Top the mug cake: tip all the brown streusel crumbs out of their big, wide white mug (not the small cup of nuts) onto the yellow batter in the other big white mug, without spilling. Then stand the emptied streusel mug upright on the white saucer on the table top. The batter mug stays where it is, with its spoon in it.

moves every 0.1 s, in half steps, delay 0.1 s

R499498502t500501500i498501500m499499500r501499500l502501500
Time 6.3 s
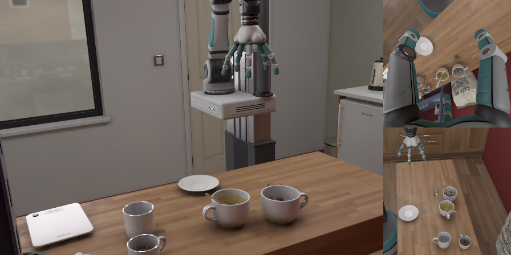C516 R549544584500600500541500409158t500411647i584473647m552572647r448572647l416473647e533472685

Rt500499498i500500499m500500499r500500499l505502501
Ri500500499m500500499l514505504
Rt500500499i499500499m499499499r501499499l514505504
Rt500503500i497501500m498498500r502498500l514504503
Rt500505501i496501500m498497500r502497500l514504502
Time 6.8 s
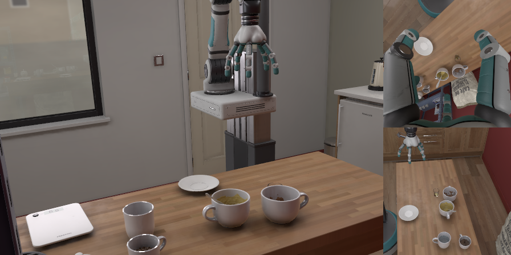C516 R549544584500600500541500409158t500412645i582473646m551570646r449570646l431478651e533472685

Rt500505501i495502501m497496501r503496501l514504502
Rt500505501i495502501m497496501r503496501l514505501
Rt500505500i495502500m497496500r503496500l514505500
Rt500505501i496501500m498496500r502496500l514505500
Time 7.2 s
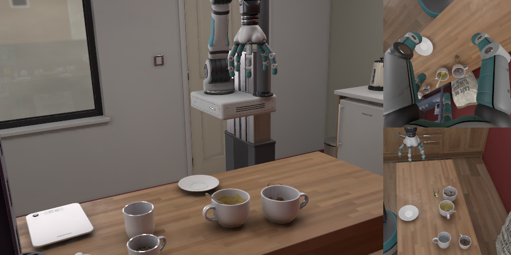C516 R549544584500600500541500409146t500418646i576475647m547565647r453566647l448483652e533472685

Rt500506500i496501500m498496500r502497500l514505499
Rt500505500i496501500m498496500l514504498
Ri497501500r501499500l514504498
Rl514504497
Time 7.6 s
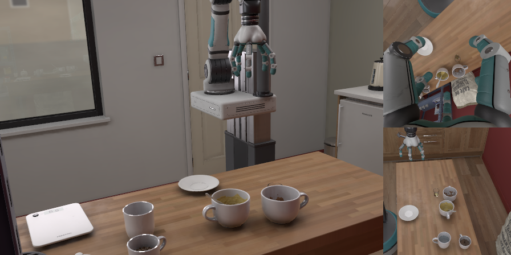C516 R549544584500600500541500409138t500424646i572476647m545562647r454564647l462488650e533472685

Rl513504496
R499498504m499500500l513504496
R498498506l513504495
Rl512504494
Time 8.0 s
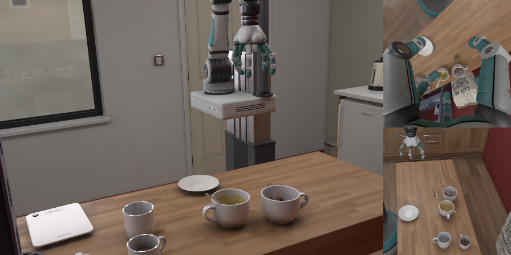C516 R549544585500600500541500409137t500424646i572477647m544561647r454563647l480493645e533472685

Rl512504494
Rl510504495
Rl509503496
R498498499l509503496
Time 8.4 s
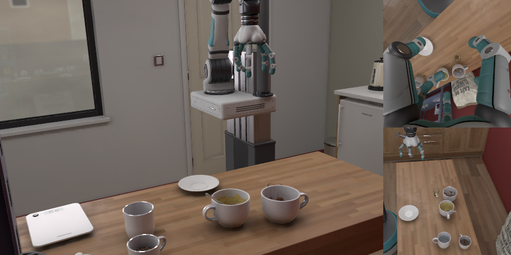C516 R549544585500600500541500409137t500424646i572477647m544561647r454563647l490497640e533472685

R500502492499500502500t500499500l509503496
R502510480498500506500l508503495
R504522459499498510500l508503495
R506532441500498515500l508503495
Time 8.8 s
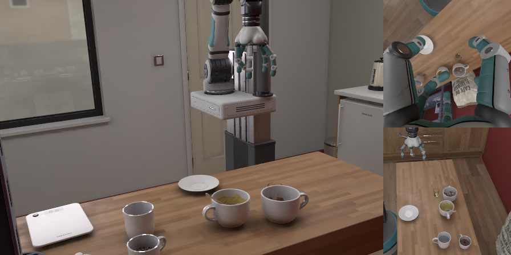C516 R550546580496600500541502409138t500423646i572477647m544561647r454563647l500500635e534474680

R511542426497498518500l508502495
R513550418496498520500l508502495
R517554419496496520500
R518558422493496521500
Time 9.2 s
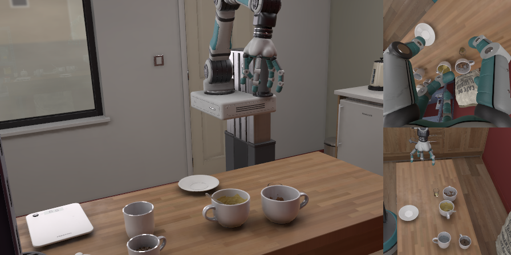C516 R553558560480598498543507410138t500423646i572477647m544561647r454563647l509503629e540482662

R519562426491496520500
R522564429491496520500
R526568431492494518500
R527572433492494518500
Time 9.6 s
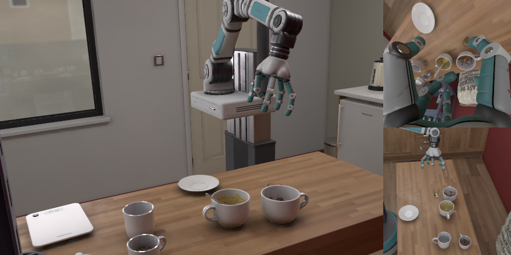C516 R557571546468594493544509411138t500423646i572477647m544561647r454563647l510503628e548495647

R527574439490494520500
R528576444490494520500
R531580449488494519500
R531584453488492517500
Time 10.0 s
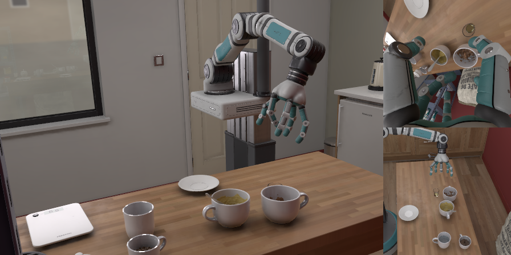C516 R562588533455588486547510412138t500423646i572477647m544561647r454563647l510503628e556513636

R532582460488492517500
R532580466488492517500
R527570475489492515500
R521556481490494512500
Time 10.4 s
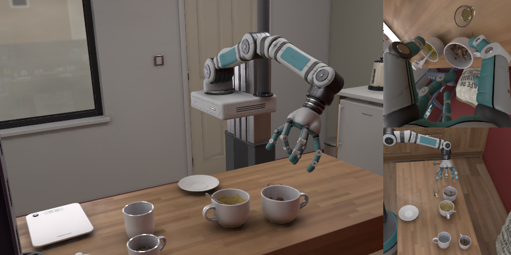C516 R570606524445580476551509414138t500423646i572477647m544561647r454563647l510503628e563530630

R513536492494496506500
R507520498497498503500
R502506501
hold
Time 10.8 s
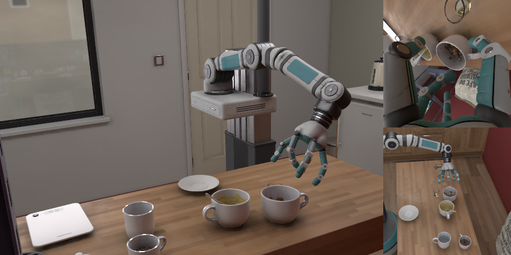C516 R571610522443578474551509415138t500423646i572477647m544561647r454563647l510503628e565537629

hold
hold
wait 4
R493504502
R488516498
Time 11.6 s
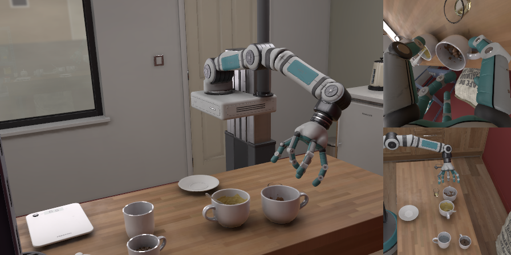C516 R571611522443578474551509415138t500423646i572477647m544561647r454563647l510503628e565537629

R482532492
R479544487
R475552486499498502500
R473552487
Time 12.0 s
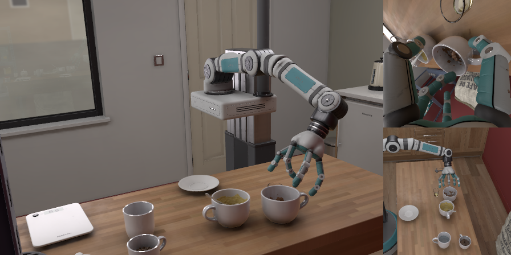C516 R567620519443578474552509415138t500423646i572477647m544561647r454563647l510503628e564545627

R474550490
R477546493
R482538497
R485530500
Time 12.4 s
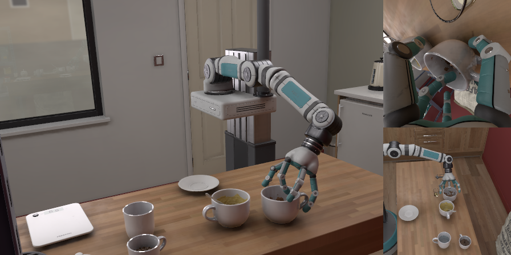C516 R562630517443577473552509415138t500423646i572477647m544561647r454563647l510503628e562554625

R489518501
R493510502
R495502503
R496500505
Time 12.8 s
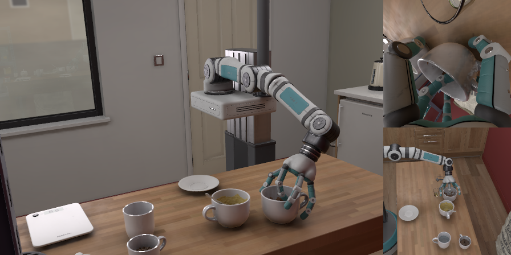C516 R561633516443577473552509415138t500423646i572477647m544561647r454563647l510503628e561557625

hold
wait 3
R498498508
hold
hold
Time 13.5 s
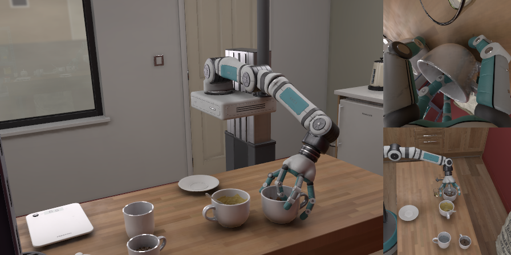C516 R561633516443577473552509415138t500423646i572477647m544561647r454563647l510503628e561556625

hold
R498496506t500526501i486505502m492488502r509488502
Rt500525502
Rt500523501i486505501m492488501r509488502
Rt500520499i486504500m492488500r509488500
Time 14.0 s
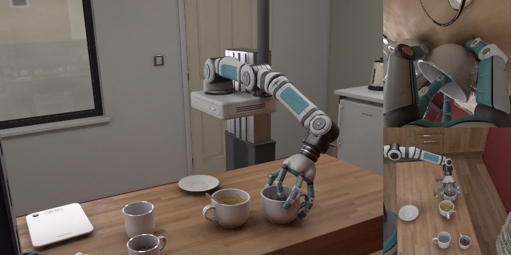C516 R561633516443577473552509415113t500441648i563480648m539555648r461555648l510503628e561556625

Rt500521498i486503500r508488500
hold
Rt500519498m493486500r509487500
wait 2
R499490504
R499480504
